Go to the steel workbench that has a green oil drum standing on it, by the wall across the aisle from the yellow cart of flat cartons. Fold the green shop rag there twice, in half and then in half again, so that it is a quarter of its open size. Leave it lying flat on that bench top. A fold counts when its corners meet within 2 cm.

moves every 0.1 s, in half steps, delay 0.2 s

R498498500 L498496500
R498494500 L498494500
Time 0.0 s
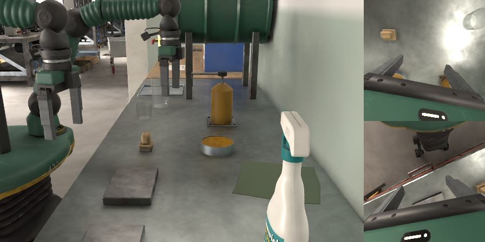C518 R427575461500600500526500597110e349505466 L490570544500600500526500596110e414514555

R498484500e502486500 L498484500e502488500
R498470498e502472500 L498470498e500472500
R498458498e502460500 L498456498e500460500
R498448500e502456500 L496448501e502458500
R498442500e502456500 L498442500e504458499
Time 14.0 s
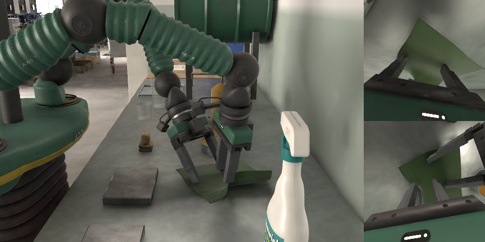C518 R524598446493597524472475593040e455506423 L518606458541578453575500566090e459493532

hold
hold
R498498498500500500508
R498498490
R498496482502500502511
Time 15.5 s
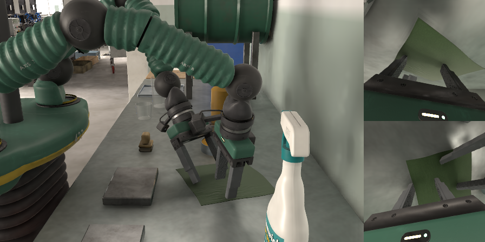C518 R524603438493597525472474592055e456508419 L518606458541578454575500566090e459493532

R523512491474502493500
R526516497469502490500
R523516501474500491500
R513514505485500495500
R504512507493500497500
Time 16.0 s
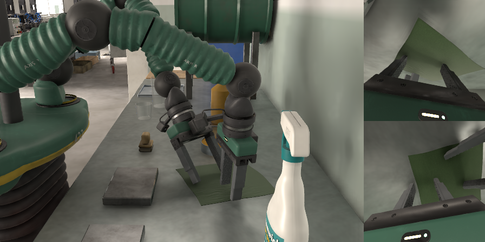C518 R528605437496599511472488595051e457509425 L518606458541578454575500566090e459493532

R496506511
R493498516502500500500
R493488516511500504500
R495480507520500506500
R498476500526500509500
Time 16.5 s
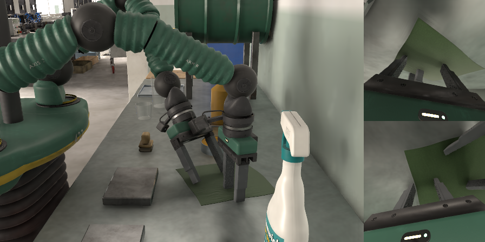C518 R529608440498600505471494596051e457510429 L518606458541578453575500566090e459493532

R496474503531500510500
R497472505530500508500
R495474505526500507500
R495476507519500504500
R496478511513500503500
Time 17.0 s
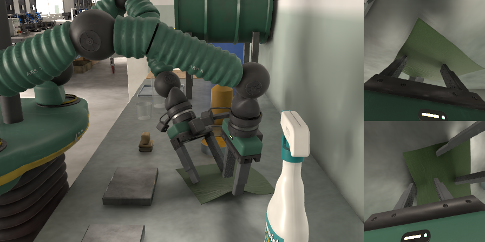C518 R529602441492596526472473592051e459514421 L518606458541578453575500566090e459493532

R495486507
hold
hold
hold
R499494506502500502500
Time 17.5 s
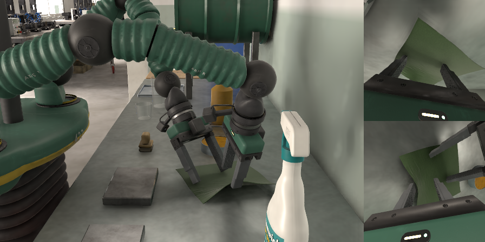C518 R528598443489593536473463589051e459515418 L518606458541578453575500566090e459493532

R501492512504500501500
R501492516504500501500
R501494516504500501496
R499498516500500500500
R497502517493500497500
hold
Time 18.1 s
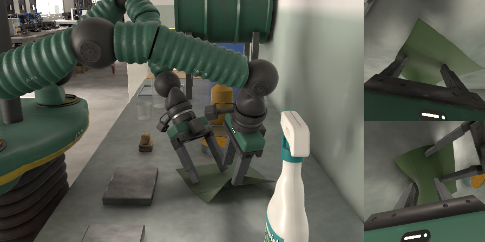C518 R529597446488592538474460588051e460517418 L518606458541578453575500566090e459493532

hold
hold
hold
hold
R498498500
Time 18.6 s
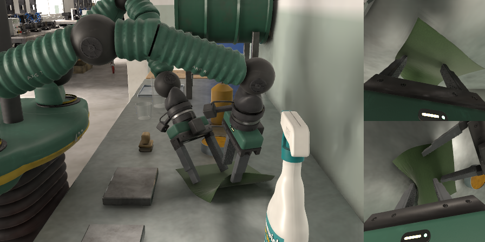C518 R529598448489593536473463589047e459515420 L518606458541578453575500566090e459493532

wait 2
R498504490500500500504
R498510480
R498518470498500500500
R495524468496500499500
R490524471493500497500
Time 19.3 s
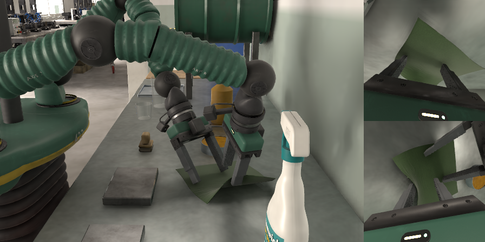C518 R529599446489593536473463589051e460516419 L518606458541578453575500566090e459493532

R482518475493500497500
R475510481493500497500
R472504485494500499500
R474498491496500499500
R474496495
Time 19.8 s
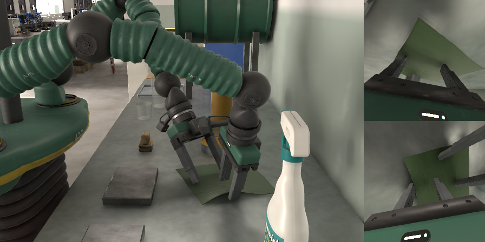C518 R525605439491595531473468591051e457511417 L518606458541578454575500566090e459493532

R482488504504500501500
R490480512507500503500
R493476516509500504500
R494476518509500502500
R494478520506500501500
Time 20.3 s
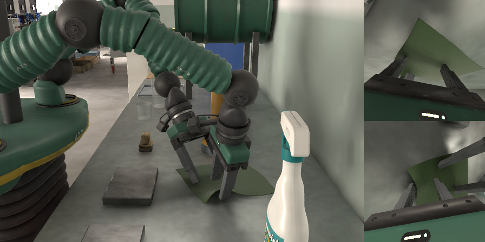C518 R521603439491594532473467590051e455507416 L518606458541578453575500566090e459493532

R492482520502500502496
R492486518498500500500
R491490516493500497500
R494494511
R497496505
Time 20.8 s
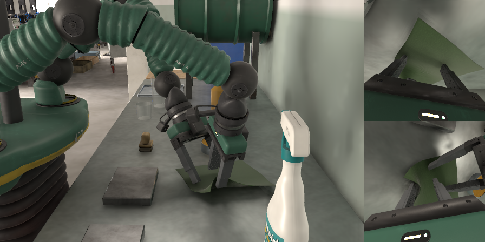C518 R519599444489593535473463589047e454505417 L518606458541578453575500566090e459493532

hold
hold
hold
hold
hold
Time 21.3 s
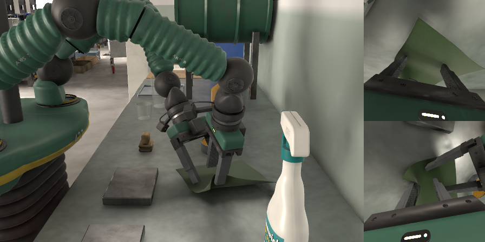C518 R519598446490594533473466590047e453503418 L518606458541578453575500566090e459493532

R497508496498500500496
R492518491496500499492
R490522490496500499500
R488522490496500499496
R486516493
R485508497498500498496
R488498502
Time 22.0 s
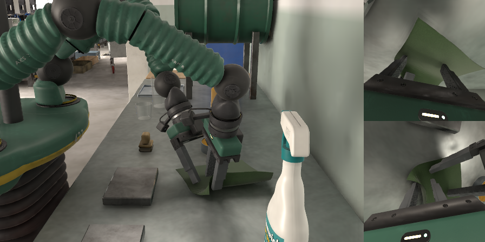C518 R517603444491595530473468591035e453503418 L518606458541578453575500566090e459493532

R491492508
hold
hold
hold
hold
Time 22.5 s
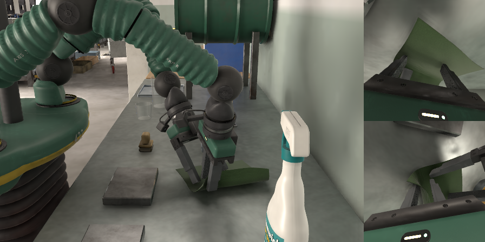C518 R515603444492595529473470591031e451501419 L518606458541578453575500566090e459493532

hold
hold
hold
hold
hold
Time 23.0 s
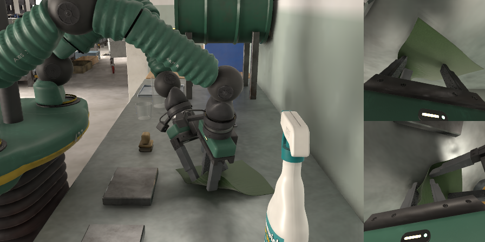C518 R515603444491595529473470591031e452501419 L518606458541578453575500566090e459493532

R505494503
R512492508
R514492509498500498500
R515492511493500497500
R515490511489500498500
R512490510487500497500
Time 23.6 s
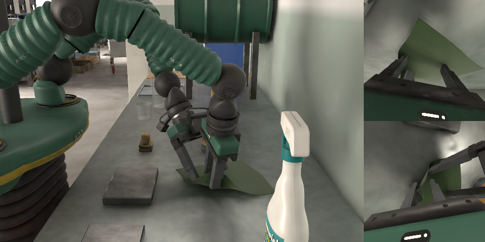C518 R517602446492596528473471592031e453503421 L518606458541578454575500566090e459493532

R506492507
hold
hold
R500498498
hold
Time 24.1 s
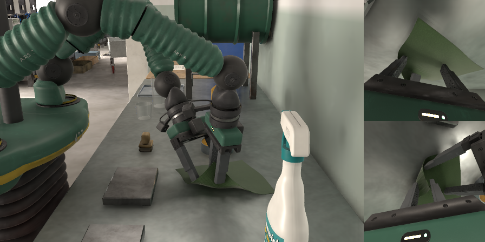C518 R520601448493597522472477593031e453502424 L518606458541578453575500566090e459493532

hold
R498492500493500497495
R498486502489500496490
R496484503485500495487
R496486501483500495486 L498500500
R496488501483500495500 L495492507
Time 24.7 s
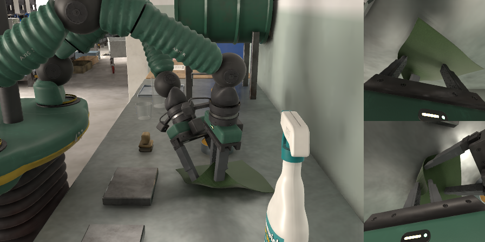C518 R520600448495598518472481594021e452501426 L518606458541578454575500566090e459493532

R498490500485500495495 L494482511
R498492498489500496500 L499472516502504502500
R497496496493500497500 L506470519504512501500
L517476533507522503500
L527486552509530506500
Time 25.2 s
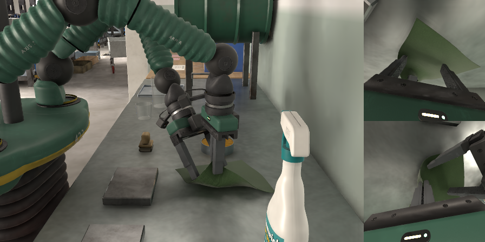C518 R520598448499600504471495596002e449498432 L518603460540579454576500565090e457490532

L532498563510532508500
L530510563509528506500e522520506
L520518547507518503500e522524506
L509520523502508502500e519520504
L502518508
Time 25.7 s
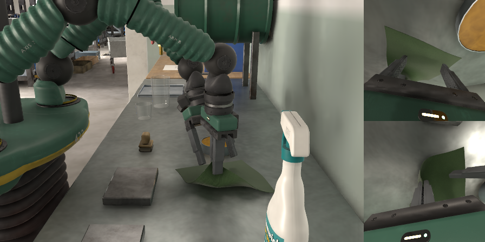C518 R520598448499600503471497596002e449498433 L525602475524584452590500544090e457491533

L498514500
L498510500
L498506498
hold
hold
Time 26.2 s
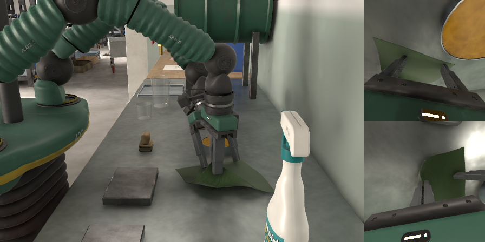C518 R520598448499600503471497596002e449498433 L526606477522585452591500542090e460494534

hold
Re505506493
Re507508476
Re510510461
Re511512453
Re511516453
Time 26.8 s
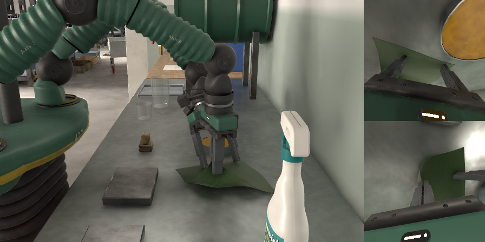C518 R520598448499600503471497596002e450498431 L526606477523584451591500542090e460494534

Re513520454
Re513524454
Re513526454
Re513530454
Re513534456
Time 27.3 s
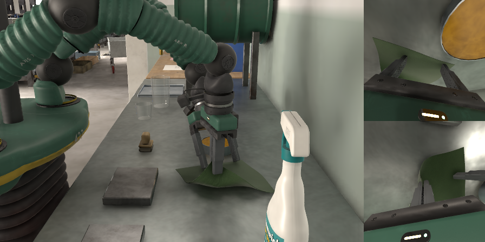C518 R520598448499600503471497596002e452502419 L526606476523584452591500542090e460494534

R493496497502500491500e494508454
R487492495506500478500
R480486494509500467500
R476484493509500463500
R474484493504500462500
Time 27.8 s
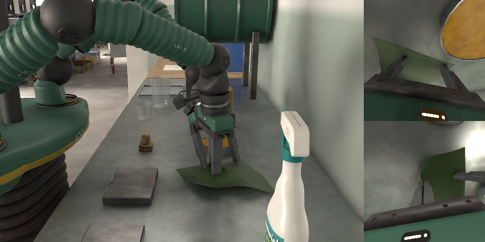C518 R519597447506600505471497596002e450503407 L526606476523585452591500542090e460494534

R475484497500500461500
R478484501496500460500
R481484506494498460500
R484484512491496465500e455456587
R487486515486496472500
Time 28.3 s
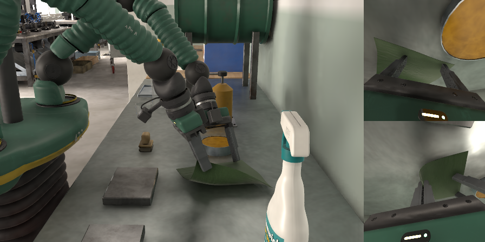C518 R513594446540591507471505596002e432484409 L526606476523585452591500542090e460494534

R489488517482498475500
R490490522478498474500
R494490528479496476500
R496492519487496484500
hold
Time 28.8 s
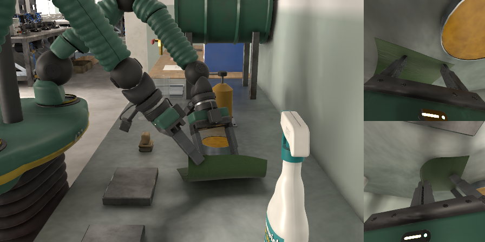C518 R509591450562578497472526592002e425477425 L526606476523584452591500542090e460494534

R500496500 L498502498
hold
hold
hold
hold
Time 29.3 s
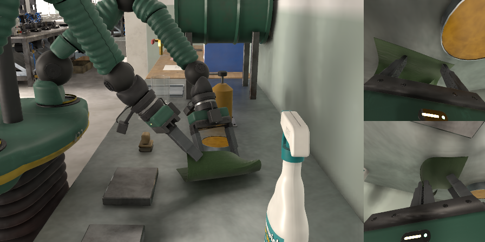C518 R509590453568573494472533590002e426478427 L526606476523584452591500542090e460494534

hold
hold
hold
hold
hold
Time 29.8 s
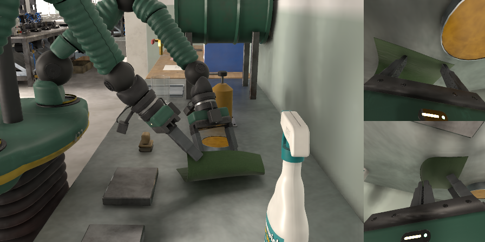C518 R509590453568574494472533590002e426478427 L526606476523584452591500542090e460494534

hold
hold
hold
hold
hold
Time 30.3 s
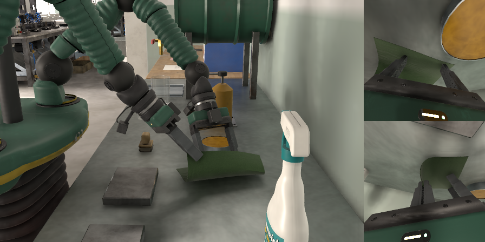C518 R509590453568574494472533590002e426478427 L526606476523584452591500542090e460494534

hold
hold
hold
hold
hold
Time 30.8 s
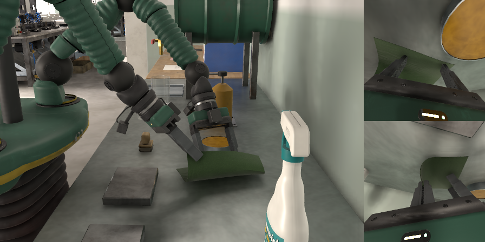C518 R509590453568574494472533590002e426478427 L526606476523584452591500542090e460494534

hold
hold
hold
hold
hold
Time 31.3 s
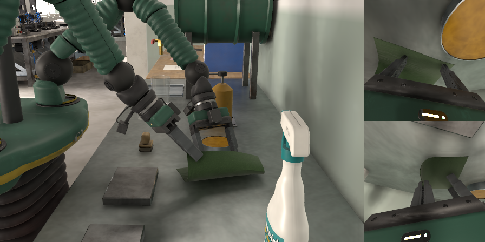C518 R509590453568574494472533590002e426478427 L526606476523584452591500542090e460494534

R495494505495500497500
R492488512490500492500
R490486522481498490500
R490488529477498488500
R489494533473498487500
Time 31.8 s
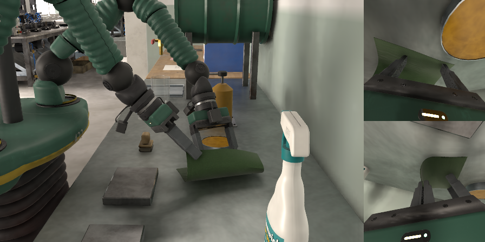C518 R509589454569572492473537589002e426478428 L526606476523585452591500542090e460494534

R489498533475498487500
R492498520484500491500
R495498507
R498498498500500500500
hold
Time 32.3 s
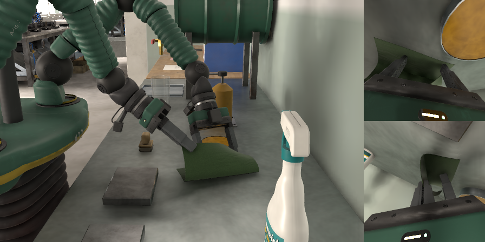C518 R506588461576562479476556579002e431482437 L526606476523584451591500542090e460494534

hold
hold
R495506513494500499500 L499498504
R491516526489500496500 L502492508
R489524533487500497500 L505490515
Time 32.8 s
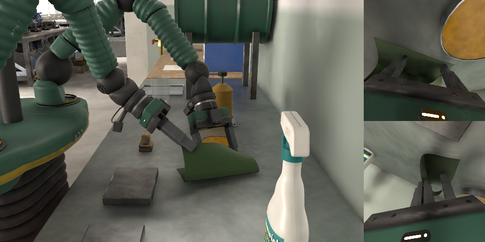C518 R506588461576562479476556579002e431482437 L526606476523584451591500542090e460494534

R489528533489502498500 L508490519
R490530531492504502500 L511492522
R493530526494502501500 L511494524
R494530520496502501500e526534519 L508492529
R495526513e525530511 L505486532502502500495
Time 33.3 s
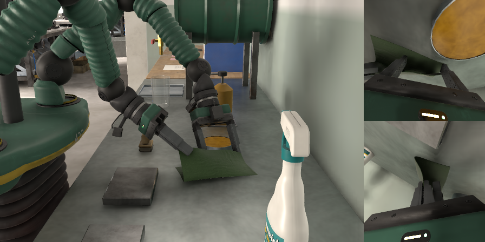C518 R504595469576559473478563574002e439490446 L528605481523585452591500542090e459494536

R495516507e519522502 L503476532507504503500
R496508503e514512497 L506464529515506505490
Re509508496 L514450526522508510500
L521442522527508513500
L520450516522506510500
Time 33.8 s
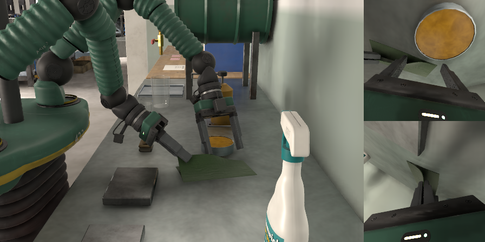C518 R504601473576558471478565573002e444496449 L530600489520587455592500540090e457492535

L514464507513504503500
L506482501
hold
hold
hold
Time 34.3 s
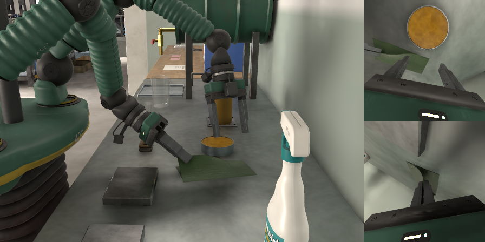C518 R504601473576558471478565573002e444497449 L535590493513594468593500536080e457490527

L498496498
hold
L500496498
hold
R497496496
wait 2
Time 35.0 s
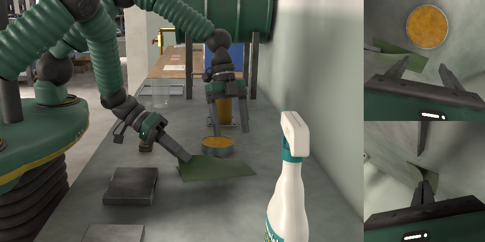C518 R504601473576558471478565573002e444497449 L535590493513594468593500536080e457491527

hold
R498498498500500500512
hold
hold
hold
R495496505500500500505
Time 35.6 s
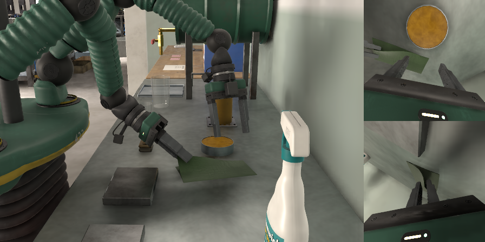C518 R504601473576559471478565573014e444496449 L535590493513594468593500536080e457491527

R487496517
R478492529500500500503e504508509
R472488534e507510505
R475482526502496502503e500496492
R482476512508490507500e488472470
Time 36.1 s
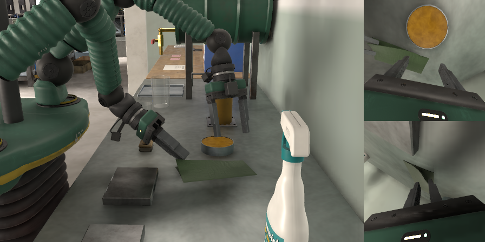C518 R501601477576559471478565573022e444497450 L535590493513594468593500536080e457491527

R493468497515480513504
R499464486521472520500
R507466476523466524504 L499496494502500502497
R514472468526462527500 L500494490505502503500
R519482465529460529505 L506496480511506506491
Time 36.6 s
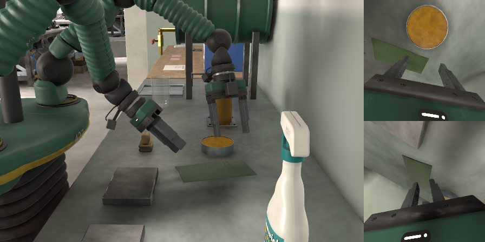C518 R498594478572569490460553575033e439488439 L535590493513594468593500536080e457491527

R521492463529460529500 L512496469520512510500
R519502465526464527500e475486477 L513500465527514513492
R519502474521470520500e487492527 L510504471525510511500
R519498486519476512500e499498545 L506506480520508508500
R511502485515480513500e517508531 L505506485516508507500
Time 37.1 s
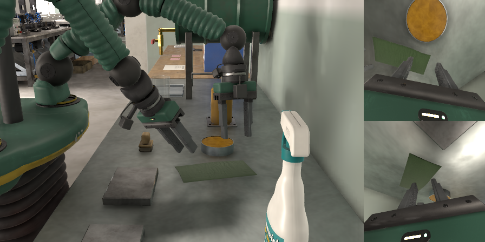C518 R504592469549582531425520563038e425477424 L538591486502599484596503527060e464499516

R511512485515478513503e538522506 L503512485516508507500
R511526483516476517500e558536486 L505520487516508509500
R507528486513480516500 L502522489513506505500
R502520491508488509500 L501516494507504503500
R496508499
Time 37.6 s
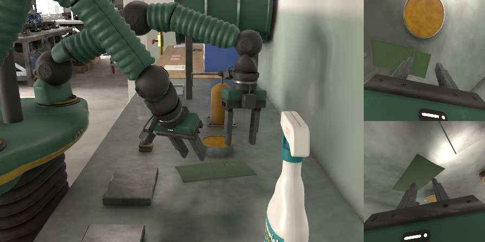C518 R507596466531582549413504550041e432481426 L540594483495600497597506522060e469509508

R494498501502500500500 L495496503
hold
hold
L500498500
hold
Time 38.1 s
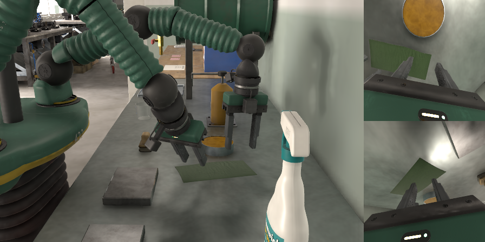C518 R507598465528581552412500547041e436484424 L540596482494600499598506521060e470512506

hold
hold
R498498502 L496498503
R499498504 L496498503
hold
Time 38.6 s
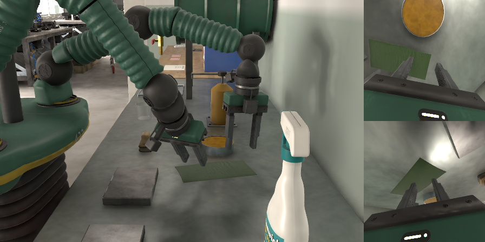C518 R507598465528581552412500547041e436484424 L540596482494600499598506521060e470512506

hold
hold
R498508498 L491516498500500498507
R497522496 L487534497500500498510
R495528497 L489542496500500500500
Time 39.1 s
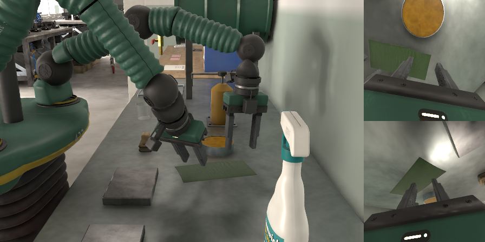C518 R508599466528581552412500547041e437485424 L539597482495600499598506521067e470511507

R497526496 L493538497
R498520498 L494528499
R498512500 L494518501
R496504501 L494510501
L492506500
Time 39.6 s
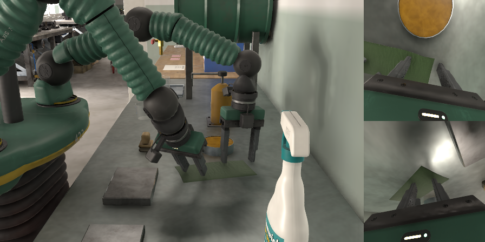C518 R507605465528581552412500547041e440488423 L538606482494600499598506521070e471513506

L487500499
L481500496
L474500495
L472498494
L478492494499500504500
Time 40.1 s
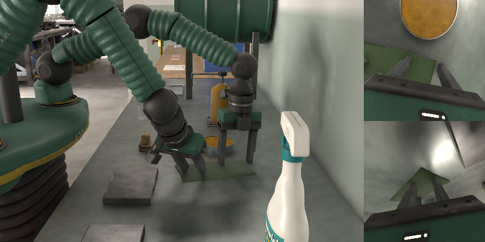C518 R507605465528581552412500547041e440488422 L536607481495600499598505521071e470511506

R498498500 L487484497498500509497
L494478499496500511500
L492476500497500513500
L490476500499500513500
L489476498498500511500
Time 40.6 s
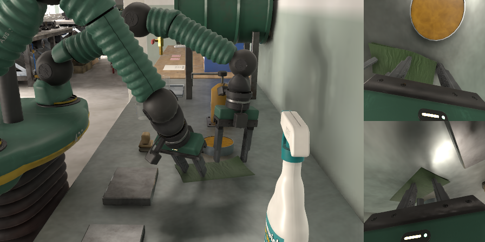C518 R507605465528581552412500547041e440488422 L532605480489599497597511521068e469510507

L487478499497500507500
L485480499497500505503
L483484497499500504500
L483490497499500504483
L487496497
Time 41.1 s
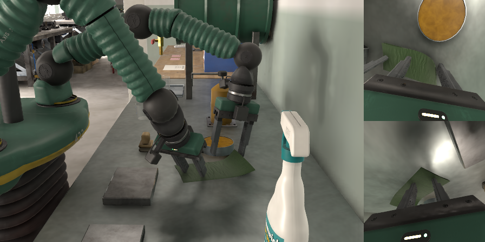C518 R507605465528581552412500547041e440488422 L530600480482598495596519520071e470511508

L492500500500500502500
hold
L498500500
hold
hold
